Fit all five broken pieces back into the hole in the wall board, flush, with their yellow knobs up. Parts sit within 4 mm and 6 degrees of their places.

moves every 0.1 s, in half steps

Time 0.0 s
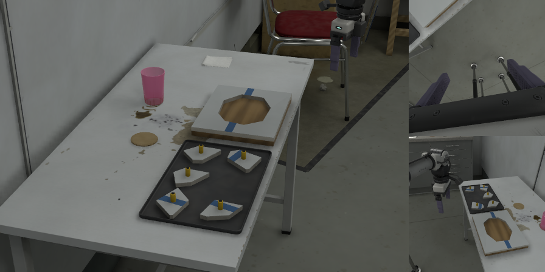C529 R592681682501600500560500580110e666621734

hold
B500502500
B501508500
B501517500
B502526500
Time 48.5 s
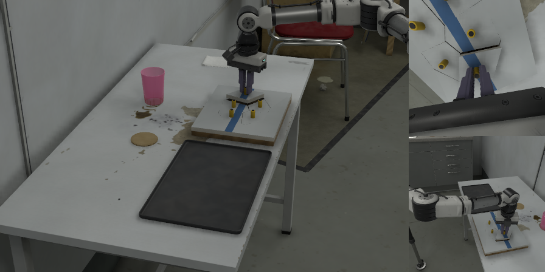C529 R529724725501600500415501553012e618656712

R500508500
R500510500
R500510500
R500510500
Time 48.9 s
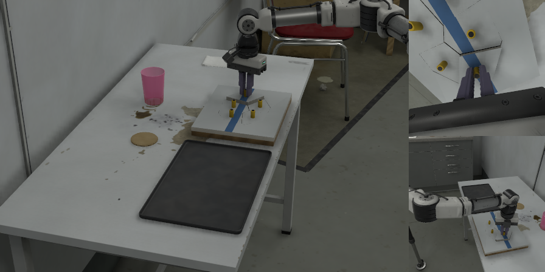C529 R529726725501600499415501553012e618657712

R500510500
R500510500
R500508500
R500506500
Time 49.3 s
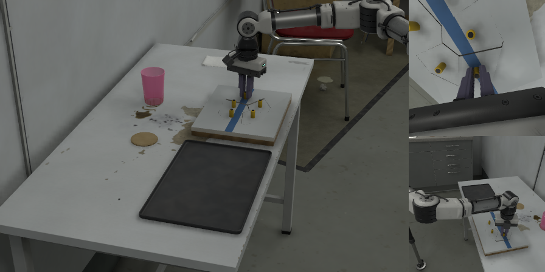C529 R529728725501600500415501553012e618658711

R500506500500500500520
hold
hold
hold
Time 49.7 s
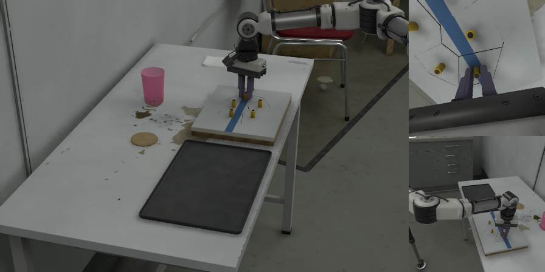C529 R529728725501600500415501553015e617658711

hold
hold
hold
hold
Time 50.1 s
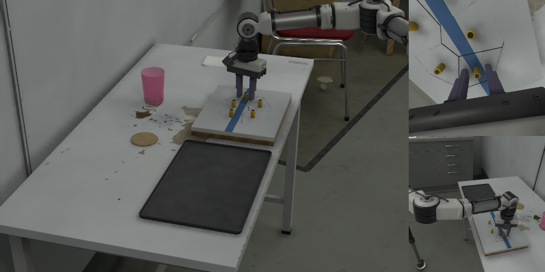C529 R529728725501600500415501553032e617658711

R500484500
R500466500
R500440496e502462500
R498420490500500500540
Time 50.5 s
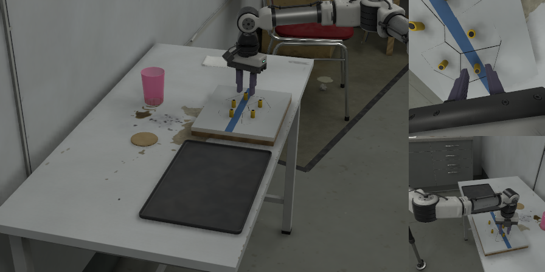C529 R529723725500600499415501553032e618655712

R496402478500500500540
R496400468500500500540
R496412468500500498540e498450492
R496432472500500498540
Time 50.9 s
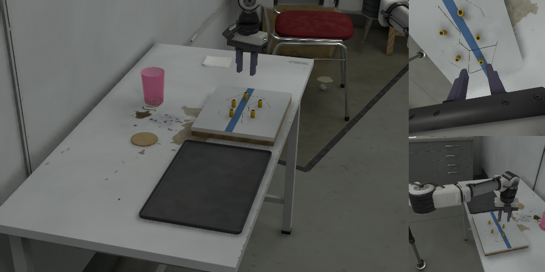C529 R529703720501600500415501553041e618645711

R496456480500500500540
R498476488500500500540
R500490496500500500540
hold
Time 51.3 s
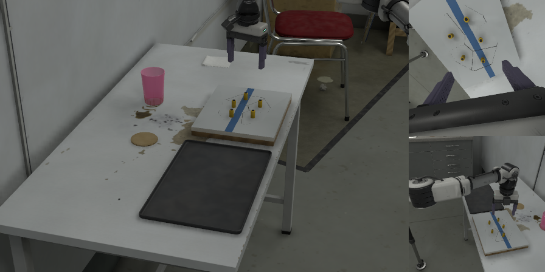C529 R528697717501600500415501553099e618642710

hold
hold
hold
hold
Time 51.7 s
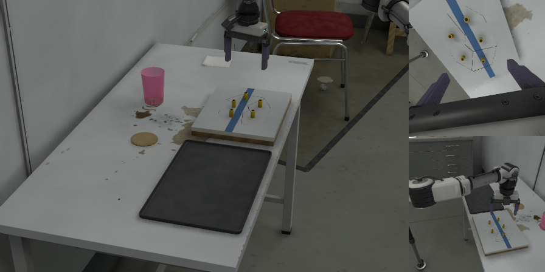C529 R528697717501600500415501553110e618642710

hold
hold
hold
hold
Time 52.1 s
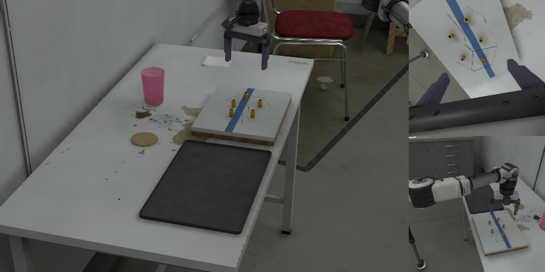C529 R528697717501600500415501553110e618642710

hold
hold
hold
hold
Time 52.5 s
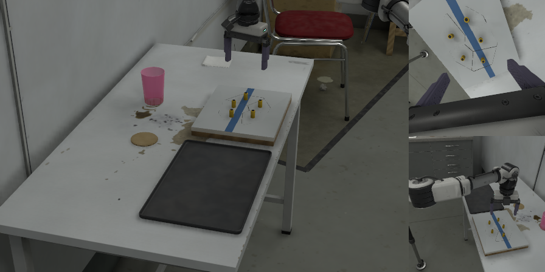C529 R528697717501600500415501553110e618642710

hold
hold
hold
hold
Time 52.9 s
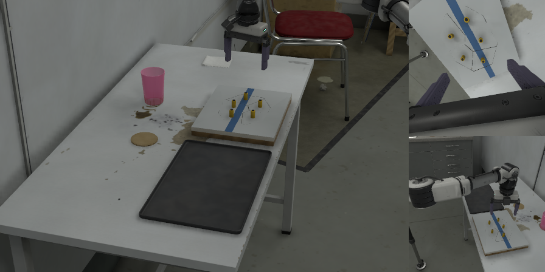C529 R528697717501600500415501553110e618642710

done
